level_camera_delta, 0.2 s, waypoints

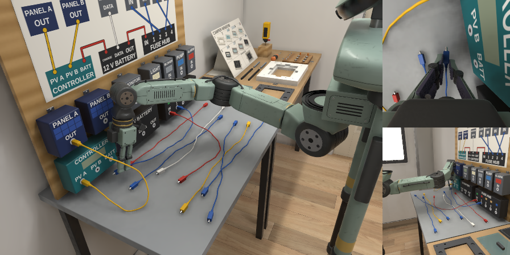R -270 594 784, -16 98 -14, -69 -1 72, 12. Base. Camera 648, -3 51 86, 100 6 0

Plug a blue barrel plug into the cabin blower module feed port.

R535470537499516500488 B500500500
